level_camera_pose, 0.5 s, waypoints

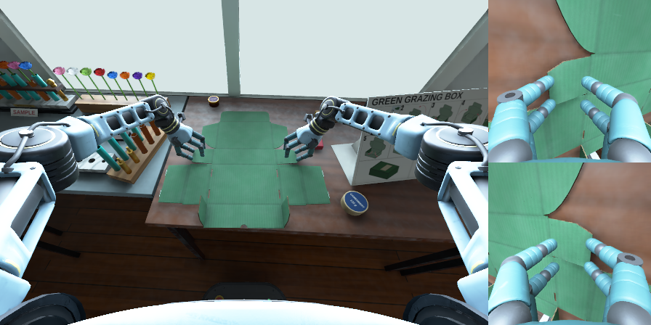R 181 579 462, -40 92 0, 92 40 -1, 36, tips 19 -23 131, 19 29 132, -19 29 132, -19 -23 131. L -178 577 466, 40 92 0, 92 -40 0, 34, tips 19 23 131, 19 -28 132, -19 -28 132, -19 23 131. Base. Head 0 54. Camera 616, 0 81 58, 100 0 0
R545645365460592500592540499036t500500500i500500500m500500500r500500500 L455644366540592500592460500034t500500500i500500500m500500500r500500500 B500500500 E500500

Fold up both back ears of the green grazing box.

R536634365477597500597523499020t500500499i500491498m500491498 L465633366523597500597477500017i500508498m500509498r500500501
